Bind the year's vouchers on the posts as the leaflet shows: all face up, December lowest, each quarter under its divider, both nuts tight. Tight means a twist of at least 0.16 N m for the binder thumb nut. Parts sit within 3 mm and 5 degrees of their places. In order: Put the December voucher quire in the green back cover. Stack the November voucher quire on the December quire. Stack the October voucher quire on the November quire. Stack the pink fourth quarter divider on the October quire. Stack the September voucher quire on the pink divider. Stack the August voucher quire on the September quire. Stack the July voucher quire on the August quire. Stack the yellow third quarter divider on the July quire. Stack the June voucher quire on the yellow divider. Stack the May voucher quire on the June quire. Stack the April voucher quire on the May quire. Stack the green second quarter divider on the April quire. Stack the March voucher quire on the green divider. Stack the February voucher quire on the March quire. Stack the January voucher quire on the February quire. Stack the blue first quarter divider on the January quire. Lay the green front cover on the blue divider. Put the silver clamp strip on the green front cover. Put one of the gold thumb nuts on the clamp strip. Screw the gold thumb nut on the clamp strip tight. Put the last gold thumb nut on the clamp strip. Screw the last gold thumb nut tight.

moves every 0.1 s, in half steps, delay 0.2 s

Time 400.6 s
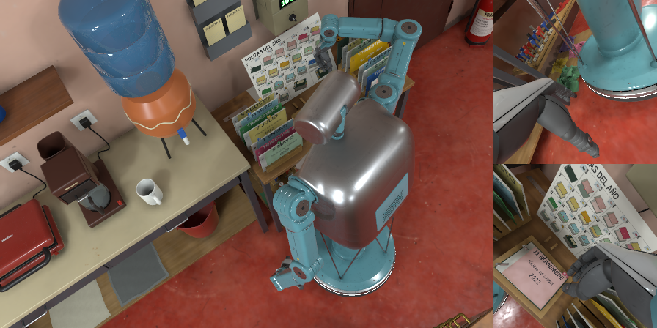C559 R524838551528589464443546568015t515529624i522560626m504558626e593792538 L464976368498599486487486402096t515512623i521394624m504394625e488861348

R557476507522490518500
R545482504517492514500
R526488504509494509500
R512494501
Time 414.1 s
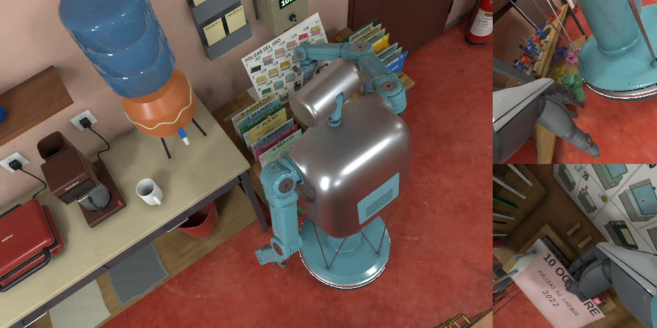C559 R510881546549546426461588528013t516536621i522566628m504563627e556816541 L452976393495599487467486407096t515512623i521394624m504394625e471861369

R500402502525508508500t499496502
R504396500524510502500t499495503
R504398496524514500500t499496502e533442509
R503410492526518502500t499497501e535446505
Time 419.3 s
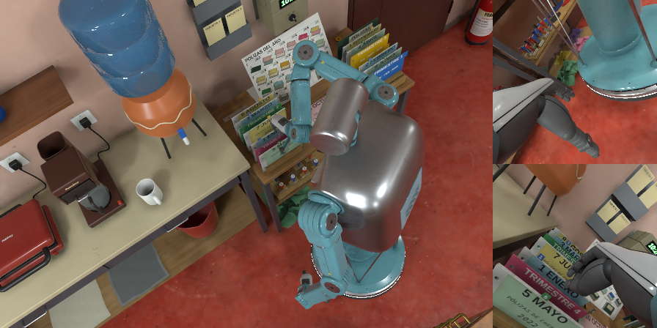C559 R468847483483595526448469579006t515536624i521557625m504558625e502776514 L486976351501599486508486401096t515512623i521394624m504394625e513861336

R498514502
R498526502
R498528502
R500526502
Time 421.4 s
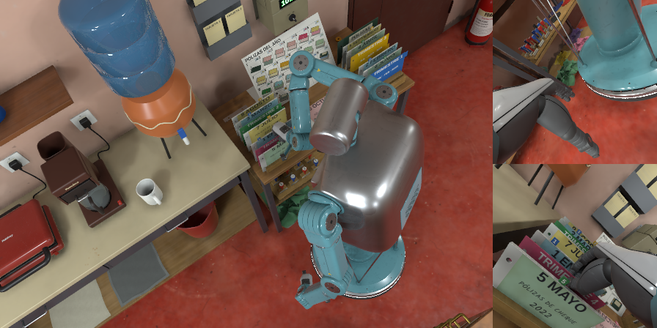C559 R468860483483595526448469579000t516543622i521558626m504558625e499786512 L486976351501599486508486401096t515512623i521394624m504394625e513861336

Rt502513493
Rt502513493
hold
hold
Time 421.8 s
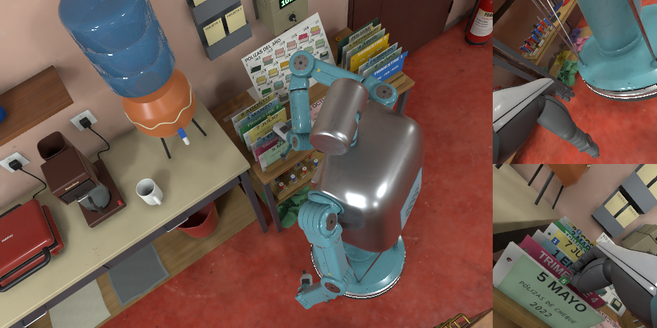C559 R468860483483595526448469579000t517548620i521560626m504560626e499786512 L486976351501599486508486401096t515512623i521394624m504394625e513861336

hold
hold
hold
R502486496
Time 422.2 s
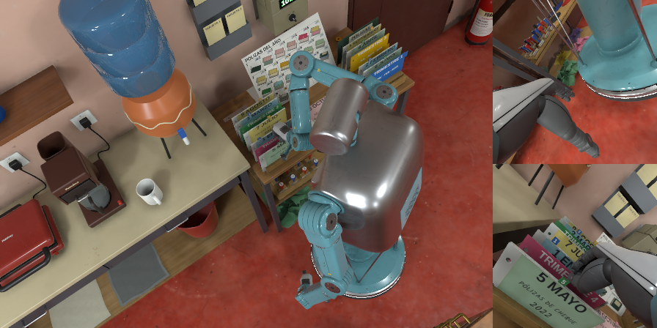C559 R468860483483595526447469579000t517549620i521561626m504561626e499786512 L486976351501599486508486401096t515512623i521394624m504394625e513861336

R505472491
R505454491
R502440498500500498500
R495428511493500495500e533434527
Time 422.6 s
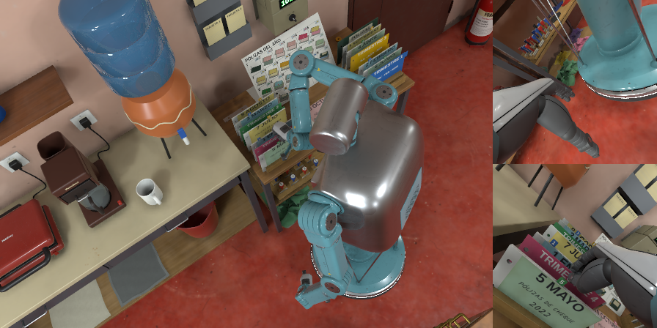C559 R468857482483595526448469579000t517551619i521562627m504562626e499784512 L486976351501599486508486401096t515512623i521394624m504394625e513861336

R488424525485500489500e554414537
R481426536476500484500e575424553
R478432542470500481500e582454559
R476436546468500479500e580474557
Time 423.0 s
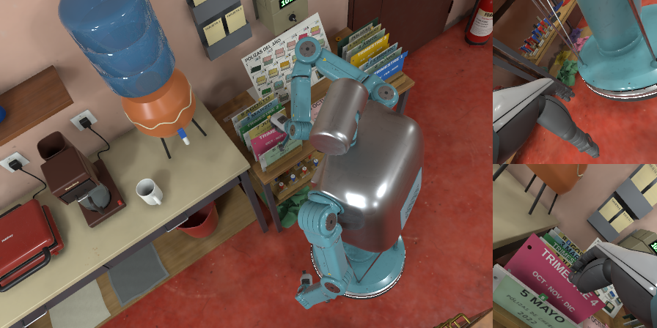C559 R467843484487597521446475581000t518552618i522563627m504561626e505772516 L486976351501599486508486401096t515512623i521394624m504394625e513861336

R478438546468500479500
R484446548468500481500
R495458553470500481500
R511478559470500479500
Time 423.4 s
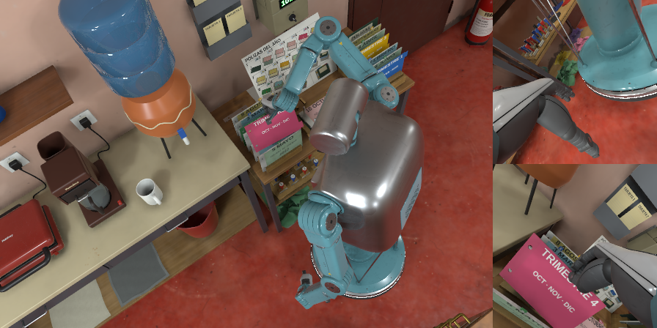C559 R463829492502600498445502583000t518552618i522563627m504561626e522765528 L486976351501599486508486401096t515512623i521394624m504394625e513861336

R528494562468500479500
R544512566470500479500
R557526571470500481500
R565536572470500479500e571538532
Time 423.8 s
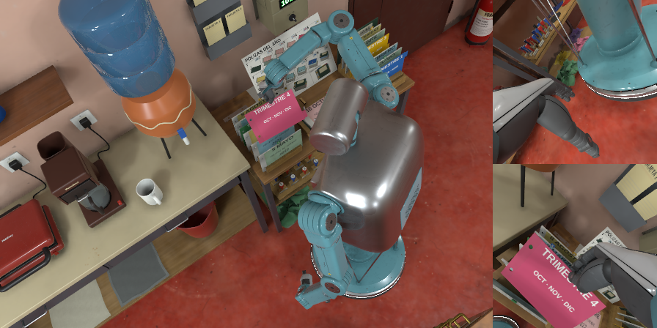C559 R466823503516595475448530580000t518552618i522563627m504561626e533768536 L486976351501599486508486401096t515512623i521394624m504394625e513861336

R567538572470500479500e564534524
R565536572470500479500e558536519
R565538572470500479500e547534514
R567538572468498479500
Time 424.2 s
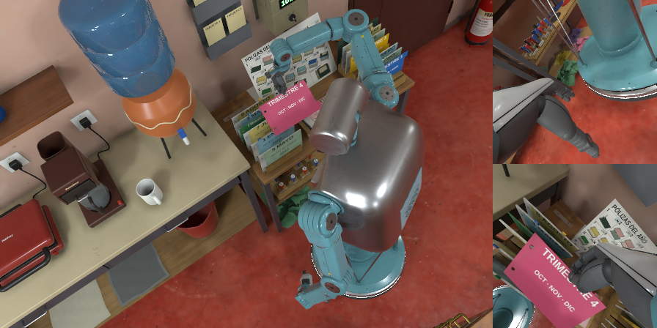C559 R480830518530584454454554570000t518552618i522563627m504561626e548776542 L486976351501599486508486401096t515512623i521394624m504394625e513861336

R569540568468498481500
R568544564468498483500
R570550560467498487500
R571554554465496491500
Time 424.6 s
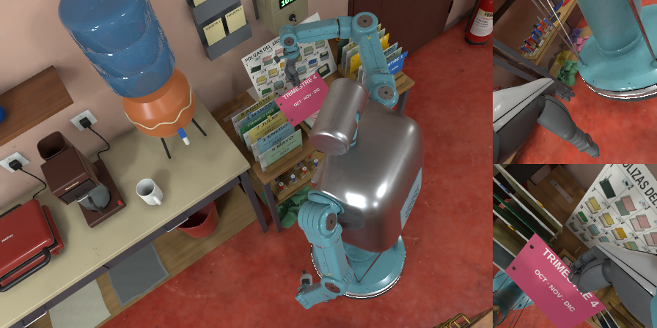C559 R494837532541566437463576554000t518552618i522563627m504561626e557784545 L486976351501599486508486401096t515512623i521394624m504394625e513861336

R569556546465494493500
R557558535472496497500
R543558526478496498500
R523548514e484516501
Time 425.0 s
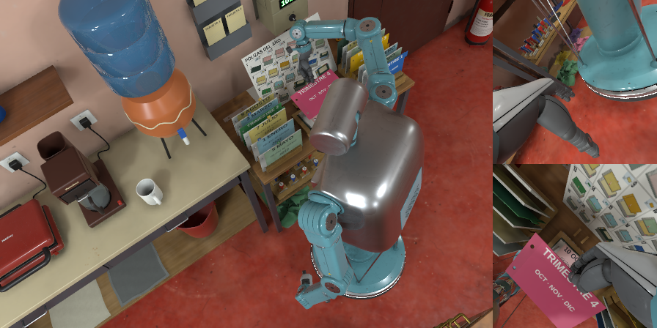C559 R510847543547544423468589532000t518552618i522563627m504561626e561791545 L486976351501599486508486401096t515512623i521394624m504394625e513861336

R506534503
R500516500500500500500
hold
hold
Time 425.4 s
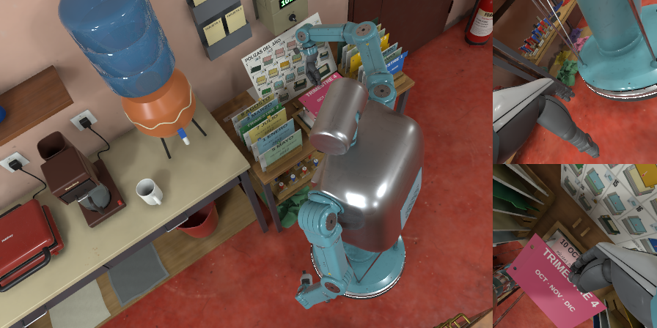C559 R515857546549536420468592522000t518552618i522563627m504561626e559795545 L486976351501599486508486401096t515512623i521394624m504394625e513861336

hold
R498504498504500502500
R498510498506502503500
R498514498508502503500
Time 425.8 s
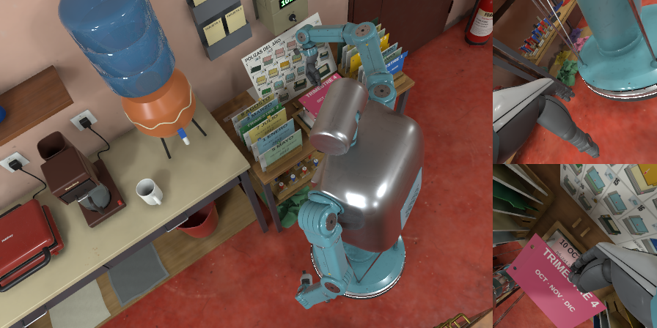C559 R515858546548535420468592522000t518552618i522563627m504561626e559796545 L486976351501599486508486401096t515512623i521394624m504394625e513861336

R498516498509502505500
R498518498508502503500
R500520498
R500520500502500502500
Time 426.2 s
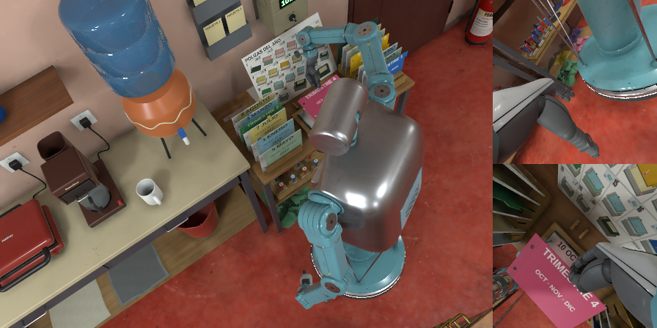C559 R515861546547541422466590527000t518552618i522563627m504561626e561796545 L486976351501599486508486401096t515512623i521394624m504394625e513861336

R500520500
R500518500
R500518500
R498516500
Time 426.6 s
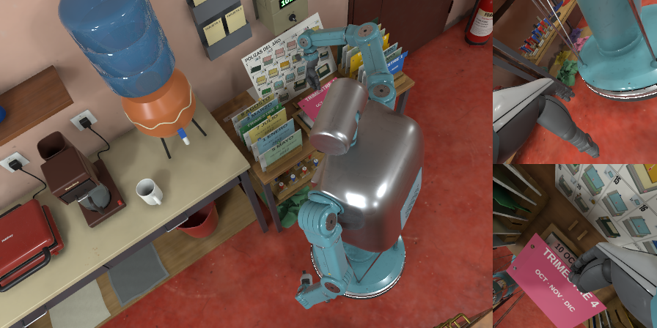C559 R515865546546544423465589530000t518552618i522563627m504561626e562797545 L486976351501599486508486401096t515512623i521394624m504394625e513861336

R498512500
hold
hold
hold
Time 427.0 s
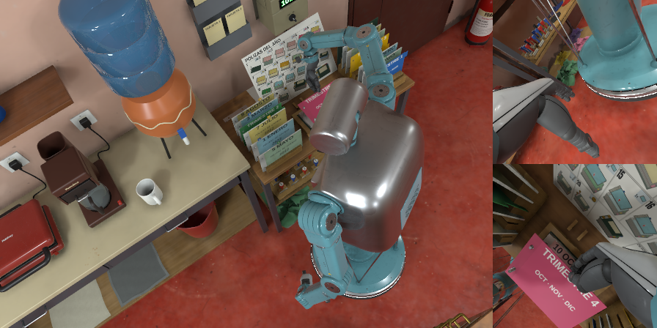C559 R515869546546544423465589529000t518552618i522563627m504561626e560798545 L486976351501599486508486401096t515512623i521394624m504394625e513861336

R502514500502500498500
R502528500
R500536500502500498500
R500536500502502498500
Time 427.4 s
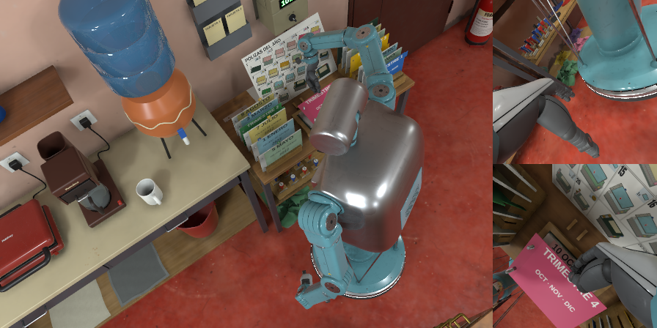C559 R515871546546544423466589530000t518552618i522564627m504561626e560799545 L486976351501599486508486401096t515512623i521394624m504394625e513861336

R500536500
R502532500502500498500
R500520500
hold
